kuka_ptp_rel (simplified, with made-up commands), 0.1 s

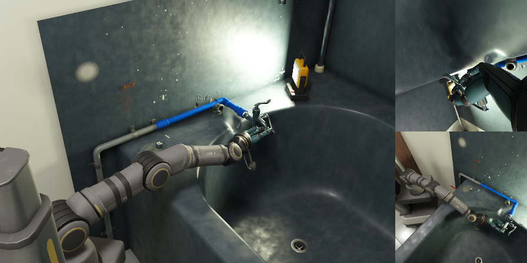R joints 38 76 -3 38 -42 -26 -76, 676 -463 567, 56 -81 19, 79 45 -41, 20, tips 13 15 105, 13 60 105, 5 36 63. Torso joints 134. Camera -579 -432 1442, 80 13 -58, 17 -99 0

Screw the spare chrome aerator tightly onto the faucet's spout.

PTP_REL {A1 -0.20, A2 -2.96, A3 0.21, A4 5.72, A5 3.87, A6 -1.86, A7 -4.53}
GRIP(14.0)
SET_thumb({thumb_x -0.7, thumb_y 1.1, thumb_z 0.1})
